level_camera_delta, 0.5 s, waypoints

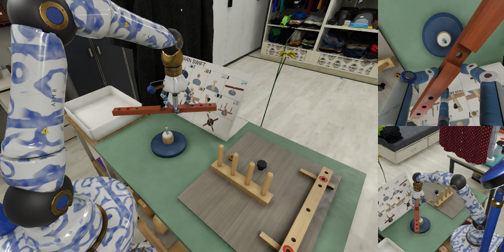R -63 415 626, 0 100 4, -2 -4 100, 51, tips 0 -13 146, 32 29 147, -32 29 147. Base. Camera 1419, -2 63 78, 100 4 0

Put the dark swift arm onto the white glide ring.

R501537502501501500484t500517490i500489500m500489500 B500500500
